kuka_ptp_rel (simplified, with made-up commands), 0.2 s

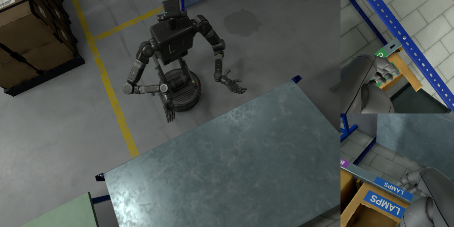R joints 36 52 -45 128 -3 -85 -107, 526 -312 900, 93 -33 18, 17 -6 -98, 91, tips 15 -6 124, 21 100 125, 4 100 125, -13 100 121, -28 99 105. L joints 16 32 -34 99 -73 -56 -80, 553 317 861, 63 24 74, -69 -26 67, 72, tips 15 -3 125, 21 -90 125, 4 -90 125, -12 -91 122, -27 -91 109. Torso joints 217. Base. Camera 964 -346 2123, -35 5 -94, 44 89 -12

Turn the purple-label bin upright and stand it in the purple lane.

R: PTP_REL {A1 -0.25, A2 0.40, A3 0.23, A4 -0.29, A5 0.29, A6 0.71, A7 0.24}
R: GRIP(91.2)
L: PTP_REL {A1 0.21, A2 -0.30, A3 -0.17, A4 -0.08, A5 -0.02, A6 -0.06, A7 -0.45}
L: GRIP(72.3)
SET_base({forward 7.5, left -14.3, turn_left -1.93})
